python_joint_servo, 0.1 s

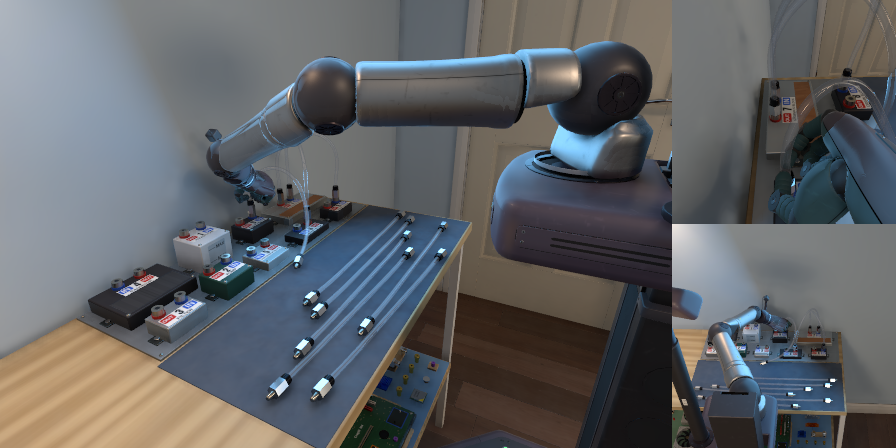R joints -25 90 -57 48 11 48 137, 773 -96 87, 55 -19 -81, -33 -94 0, 0, tips 18 36 104, 19 56 107, 7 45 63, -10 43 56, -22 42 51. Torso joints 755. Base. Camera 86 650 451, 46 -79 -40, -87 -49 -3
arm.servo_j([-0.442, 1.573, -1.001, 0.830, 0.188, 0.835, 2.389])
arm.gripper.move(0.000)
arm.move_thumb(0.018, 0.036, 0.104)
arm.move_index(0.019, 0.056, 0.107)
arm.move_middle(0.007, 0.045, 0.063)
arm.move_ring(-0.010, 0.043, 0.056)
arm.move_little(-0.022, 0.042, 0.051)
torso.move(0.755)
base.move(0.000, 0.000, 0.000)

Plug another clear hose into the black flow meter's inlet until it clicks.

arm.servo_j([-0.450, 1.559, -1.001, 0.848, 0.188, 0.830, 2.382])
arm.move_thumb(0.021, 0.060, 0.089)
arm.move_index(0.025, 0.031, 0.090)
arm.move_ring(-0.010, 0.044, 0.055)
arm.move_little(-0.021, 0.041, 0.052)
